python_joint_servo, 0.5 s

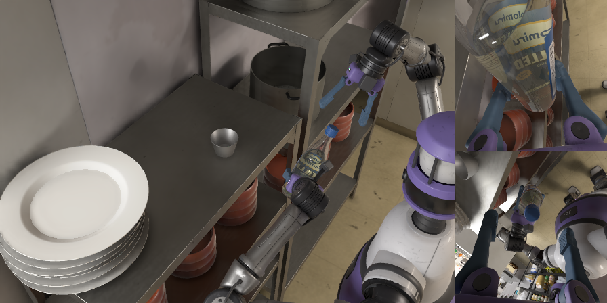R joints 139 40 -76 97 -47 98 141, 327 -122 1464, 23 39 -89, -86 -34 -37, 100. L joints 84 27 -58 130 -111 75 17, 381 -33 1253, 41 -70 -59, -91 -24 -34, 63. Torso joints 317. Camera 63 825 2258, 39 -59 -71, -84 -54 0
right.servo_j([2.433, 0.691, -1.322, 1.691, -0.815, 1.709, 2.466])
right.gripper.move(0.100)
left.servo_j([1.470, 0.470, -1.016, 2.266, -1.933, 1.307, 0.291])
left.gripper.move(0.063)
torso.move(0.317)

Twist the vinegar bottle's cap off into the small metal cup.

right.servo_j([2.429, 0.694, -1.323, 1.703, -0.817, 1.701, 2.470])
left.servo_j([1.475, 0.471, -1.009, 2.267, -1.926, 1.309, 0.292])
left.gripper.move(0.054)
